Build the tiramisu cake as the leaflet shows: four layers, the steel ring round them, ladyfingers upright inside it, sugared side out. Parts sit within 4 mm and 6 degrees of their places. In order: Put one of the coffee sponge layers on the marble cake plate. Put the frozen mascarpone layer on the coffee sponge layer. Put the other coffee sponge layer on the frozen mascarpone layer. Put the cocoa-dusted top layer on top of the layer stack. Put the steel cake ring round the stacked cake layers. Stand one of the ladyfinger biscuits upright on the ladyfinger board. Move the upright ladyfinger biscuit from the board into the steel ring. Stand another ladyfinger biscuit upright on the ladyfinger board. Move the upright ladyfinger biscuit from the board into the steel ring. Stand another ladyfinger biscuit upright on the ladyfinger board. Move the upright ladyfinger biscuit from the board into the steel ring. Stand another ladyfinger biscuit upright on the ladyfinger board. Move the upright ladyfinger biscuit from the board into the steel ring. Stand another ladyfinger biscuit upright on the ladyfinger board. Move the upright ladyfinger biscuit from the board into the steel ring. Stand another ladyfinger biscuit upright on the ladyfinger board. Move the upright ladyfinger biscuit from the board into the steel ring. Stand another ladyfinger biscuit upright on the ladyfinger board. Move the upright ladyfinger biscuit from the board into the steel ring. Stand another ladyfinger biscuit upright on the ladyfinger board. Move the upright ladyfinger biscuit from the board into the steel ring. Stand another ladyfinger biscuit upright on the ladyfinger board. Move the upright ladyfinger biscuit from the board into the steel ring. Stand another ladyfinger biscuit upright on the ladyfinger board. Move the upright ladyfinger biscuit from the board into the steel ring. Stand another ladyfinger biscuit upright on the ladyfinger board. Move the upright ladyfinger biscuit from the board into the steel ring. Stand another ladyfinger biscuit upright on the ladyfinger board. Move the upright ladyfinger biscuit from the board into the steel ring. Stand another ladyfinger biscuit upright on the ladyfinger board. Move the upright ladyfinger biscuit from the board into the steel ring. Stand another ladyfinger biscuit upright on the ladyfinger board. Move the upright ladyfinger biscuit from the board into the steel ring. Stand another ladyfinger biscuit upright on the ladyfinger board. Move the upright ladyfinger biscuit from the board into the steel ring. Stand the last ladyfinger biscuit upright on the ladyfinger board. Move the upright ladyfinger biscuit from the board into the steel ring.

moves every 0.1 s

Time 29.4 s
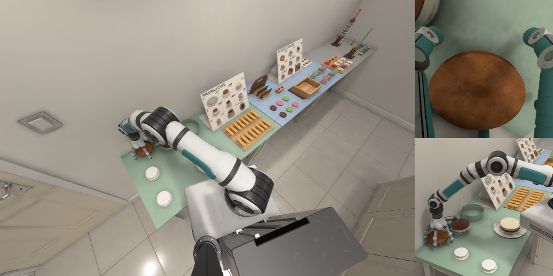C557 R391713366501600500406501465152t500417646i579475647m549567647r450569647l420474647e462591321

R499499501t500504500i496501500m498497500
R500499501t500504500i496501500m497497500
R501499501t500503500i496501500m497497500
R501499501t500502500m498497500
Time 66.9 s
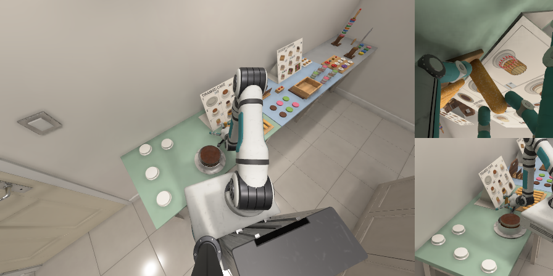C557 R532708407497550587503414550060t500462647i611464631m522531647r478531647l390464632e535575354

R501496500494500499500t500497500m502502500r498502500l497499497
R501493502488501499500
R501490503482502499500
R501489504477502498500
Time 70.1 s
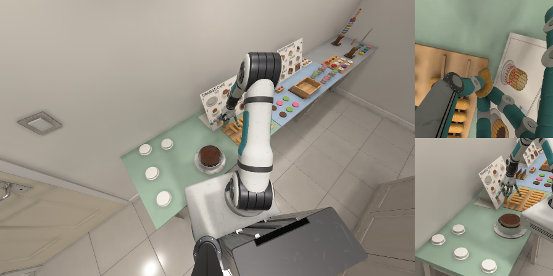C557 R531695411490600501495499600009t500487647i601467639m506509646r493509647l403469642e535558342

R484489480503457496500i494502504
R483490478503453497500i493502504l497499498
R483490476502452497500
R484491476502451497500
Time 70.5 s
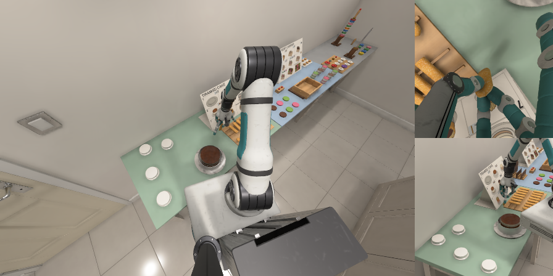C557 R523691401495600500431497572008t500487647i594469643m507509646r493509647l403469642e530552336

R484491477501451497500i496501502m497494496
R483491477501451497500
R483492477501451497500
R484492476500451497500
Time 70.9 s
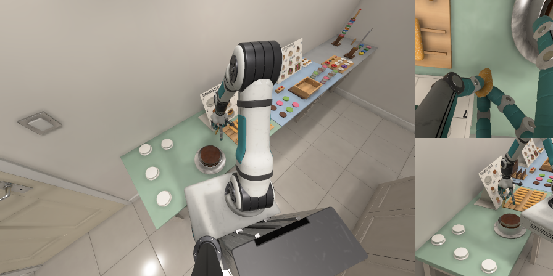C557 R516688392500600500400500506008t500487647i591470645m507509646r493509647l403469642e526546329

R484492476499451497500
R484492477499451497500i498501500m497494497
R484492477499451497500
R484492477499451498500
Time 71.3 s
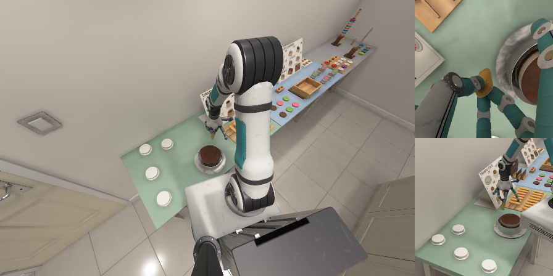C557 R509685382505600501423504437008t500487647i588471645m507509646r493509647l403469642e522542322

R485492477498450498500
R485493477498450497500
R485493477498451497500
R485493477498453497500
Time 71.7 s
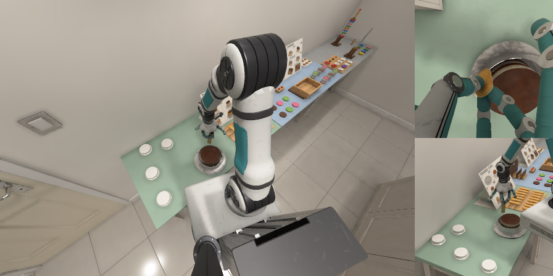C557 R502682372508600503487504401008t500487647i588471645m507509646r493509647l403469642e519538315

R488494481498460497500
R492496486498470498500
R496497492499483499500
R500498497500494500500
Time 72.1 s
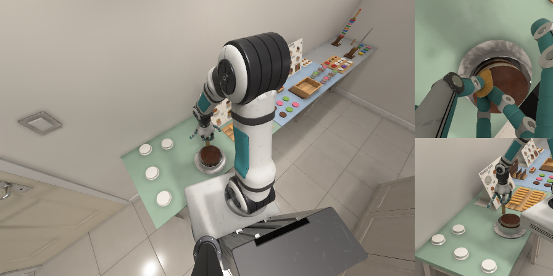C557 R498680367510599505525502403008t500487647i588471645m507509646r493509647l403469642e518536310

hold
hold
hold
hold
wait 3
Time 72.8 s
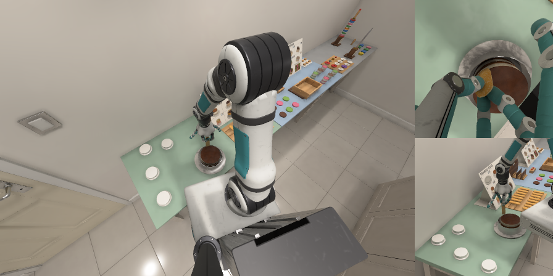C557 R498680367510599505524502403008t500487647i588471645m507509646r493509647l403469642e518536310

R502500499501502502500
R502500498502505503500
R502500498503507504500t500510494m498493497r503494497
R502501498503507504500
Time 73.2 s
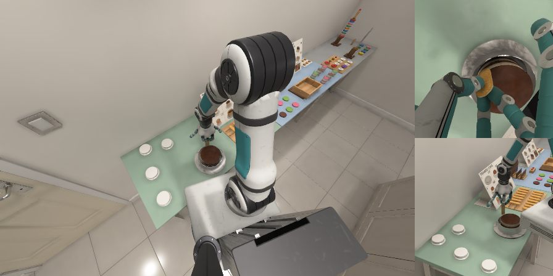C557 R498681367506600507518506402008t500487647i588471645m507509646r493509647l402469642e519535309

R502505497
R502510496
R502514497
R502518497
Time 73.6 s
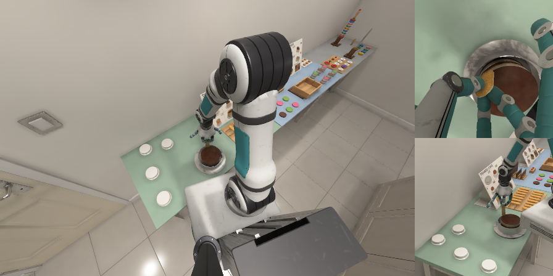C557 R498684368504600509515508401008t500487646i588471645m507509647r494509647l402469642e518536310

R503522496500500500500t500508496m495494496r504494496
R503524497502500501500
R502520499
R502518499
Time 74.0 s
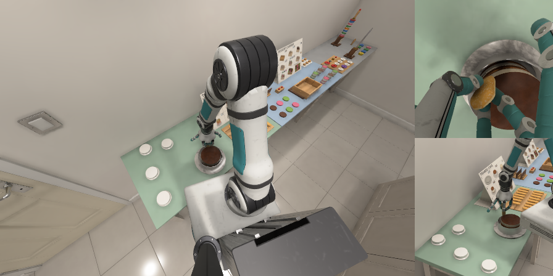C557 R499692366504599510514509401009t500485647i588471645m506510647r493509646l402469642e516539316

R501515500500500500500
R501512500499500500500t500511494m498492496
R501509500m496493495
R502506500499500500500t500508496m497495497r503496498
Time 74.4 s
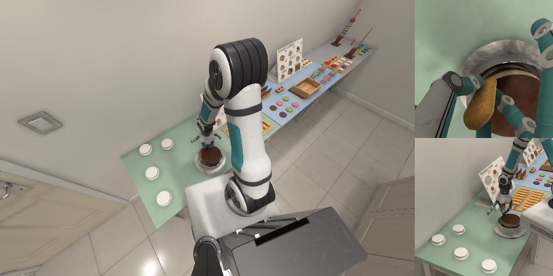C557 R499697366504600509514508401008t500486647i588471645m506510646r493508646l402469642e514542320

R502504500t500503499m499498499r501499499l499500500
Rt500499500m500501500r500500499
Rt500498500r499500500
Rm500501500r499500500
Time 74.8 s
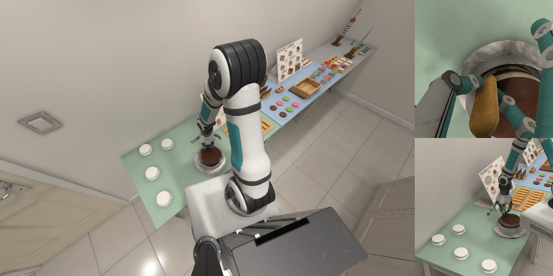C557 R499697366504600508514507401012t500484647i588471645m507511647r492510646l402469641e514543321

Rt500499500m500501500r500501500l501500501
Rt500497500i504499498m502503500r498503500l498499499
Rt500494500i510497495m505505500r496506500l494498495
Rt500496500i517495490l490497492
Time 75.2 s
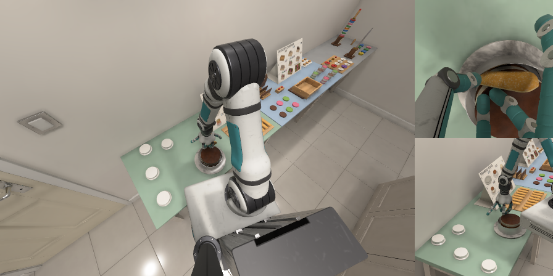C557 R499697366504600508514507401020t500480647i595469642m510514647r490513646l400468640e514543321

Rr498504500
Ri510497493
Ri507497495l495498496
Ri506498496l490496491
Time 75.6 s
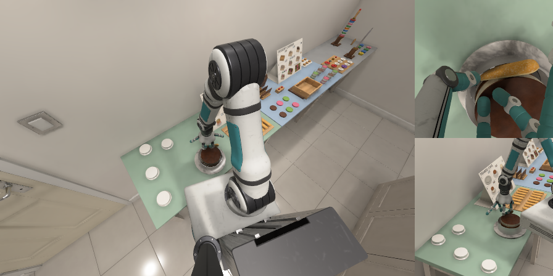C557 R499697366504600508514507401025t500479647i609465633m512516647r488516646l395466636e514543321

Ri505498496l491497492
Rl494498495
hold
hold
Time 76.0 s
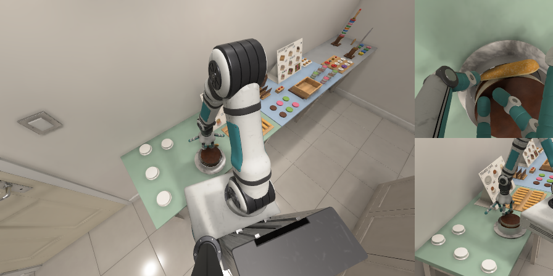C557 R499697366504600508514507401025t500479647i612464630m512517647r488516646l388464630e514543321

R501490500500502499500m501501500r499502501
R503481500500506499500
R507481500496521501500
R511486500492537502500
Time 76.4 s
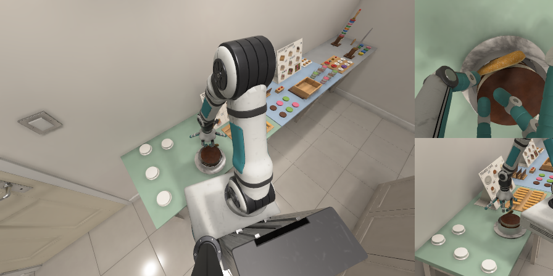C557 R501691366505600503492504400027t500479647i612463630m512517647r488517647l387463629e516540318

R513492502489546503500
R514495502487550504500
R514497501487551505500
R514498500487550506500
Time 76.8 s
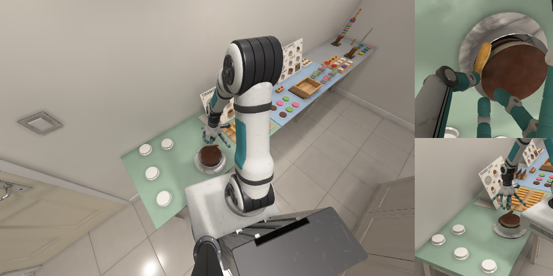C557 R506689366493599484426485434027t500479647i612463630m513517647r488517647l387463629e521541322

R514500500486550507500
R515501501485550507500
R515501501485549507500
R514501500485549507500
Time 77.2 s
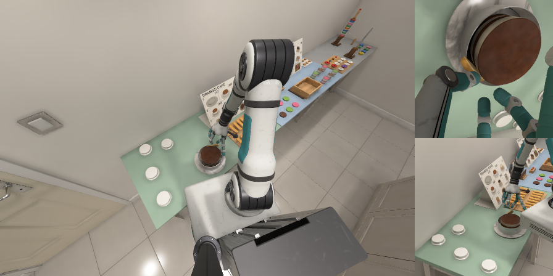C557 R510690366468592477405468507027t500479647i612463630m513517647r488517647l387463629e531544327

R514502499484549507500
R514502498483549507500
R514503498483548508500
R514504498482547508500
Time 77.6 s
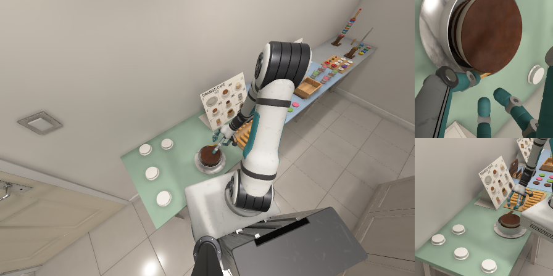C557 R515691366444582488442471576027t500479647i612463630m513517647r488517647l387463629e541547330

R514506499481547508500
R512508498482545508500
R510510498485535506500
R507510498489523504500
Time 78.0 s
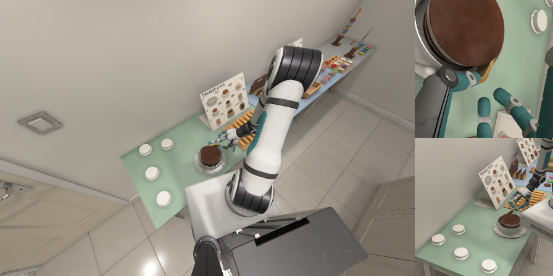C557 R520694367434575505498491600027t500479647i612463630m513517647r488517647l387463629e551551332

R503507499494511502500
hold
hold
hold
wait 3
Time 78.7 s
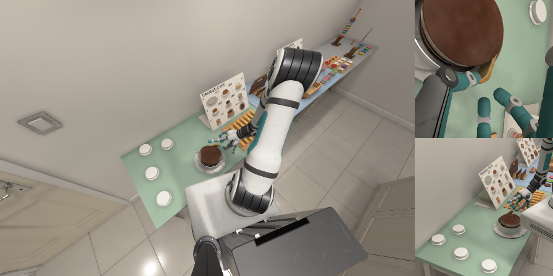C557 R520696367433574507503494600027t500479647i612463630m513517647r488517647l387463629e552552334

R499499499
hold
hold
hold
R497502499501500499500
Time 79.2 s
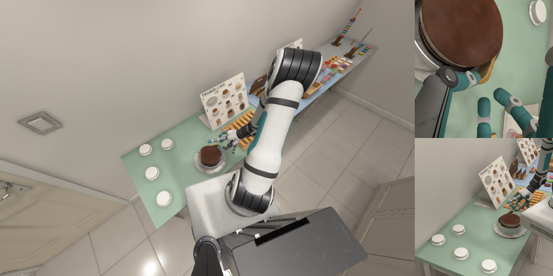C557 R520696367433574507503494600027t500479647i612463630m513517647r488517647l387463629e552552334

R494505499501500498500m499499500r500499500
R493506499
R494506500
R495505500
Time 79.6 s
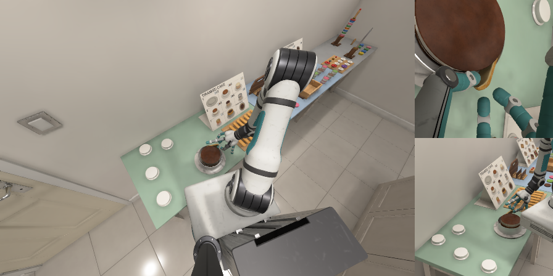C557 R517698367435575507503493600026t500479647i612463630m512517647r488517647l387463629e550553336

R496504500t500502499r501499499
R497503499m499499500r501499500
hold
Rt500501500
